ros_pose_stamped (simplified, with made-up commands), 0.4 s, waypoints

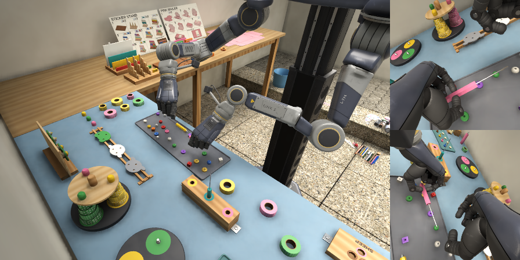R 474 -234 943, -2 3 -100, 69 73 1, 13, tips 17 28 106, 17 67 108, 6 43 74, -10 40 66, -21 40 59. L 462 -112 867, 0 -26 -96, -100 -3 0, 1, tips 18 -34 106, 19 -57 108, 7 -44 65, -10 -41 59, -21 -40 53. Base. Camera 907 356 1444, -53 -58 -62, -74 67 0
right_pose: {position: {x: 0.4741, y: -0.2341, z: 0.9430}, orientation: {x: -0.370, y: -0.929, z: -0.011, w: 0.016}}
right_gripper: {position: 0.0128}
right_thumb: {thumb_x: 0.0170, thumb_y: 0.0276, thumb_z: 0.1061}
right_index: {index_x: 0.0174, index_y: 0.0672, index_z: 0.1075}
right_middle: {middle_x: 0.0062, middle_y: 0.0434, middle_z: 0.0739}
right_ring: {ring_x: -0.0099, ring_y: 0.0401, ring_z: 0.0658}
right_little: {little_x: -0.0211, little_y: 0.0395, little_z: 0.0593}
left_pose: {position: {x: 0.4617, y: -0.1119, z: 0.8673}, orientation: {x: 0.712, y: -0.690, z: 0.094, w: 0.095}}
left_gripper: {position: 0.0009}
left_thumb: {thumb_x: 0.0183, thumb_y: -0.0344, thumb_z: 0.1061}
left_index: {index_x: 0.0187, index_y: -0.0570, index_z: 0.1081}
left_middle: {middle_x: 0.0067, middle_y: -0.0436, middle_z: 0.0653}
left_ring: {ring_x: -0.0097, ring_y: -0.0406, ring_z: 0.0589}
left_little: {little_x: -0.0214, little_y: -0.0405, little_z: 0.0529}
base: {forward: 0.0000, left: 0.0000, turn_left: 0.000}

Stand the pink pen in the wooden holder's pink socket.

right_pose: {position: {x: 0.4755, y: -0.2086, z: 0.9447}, orientation: {x: -0.484, y: -0.871, z: -0.023, w: 0.086}}
right_thumb: {thumb_x: 0.0169, thumb_y: 0.0276, thumb_z: 0.1060}
right_index: {index_x: 0.0174, index_y: 0.0670, index_z: 0.1079}
right_middle: {middle_x: 0.0062, middle_y: 0.0438, middle_z: 0.0733}
right_ring: {ring_x: -0.0099, ring_y: 0.0400, ring_z: 0.0657}
right_little: {little_x: -0.0209, little_y: 0.0396, little_z: 0.0594}
left_pose: {position: {x: 0.4817, y: -0.0662, z: 0.8994}, orientation: {x: 0.662, y: -0.699, z: 0.168, w: 0.210}}
left_gripper: {position: 0.0000}
left_thumb: {thumb_x: 0.0173, thumb_y: -0.0384, thumb_z: 0.1041}
left_index: {index_x: 0.0194, index_y: -0.0532, index_z: 0.1060}
left_middle: {middle_x: 0.0067, middle_y: -0.0446, middle_z: 0.0643}
left_ring: {ring_x: -0.0097, ring_y: -0.0416, ring_z: 0.0579}
left_little: {little_x: -0.0212, little_y: -0.0406, little_z: 0.0526}
base: {forward: 0.0000, left: -0.0002, turn_left: 0.000}
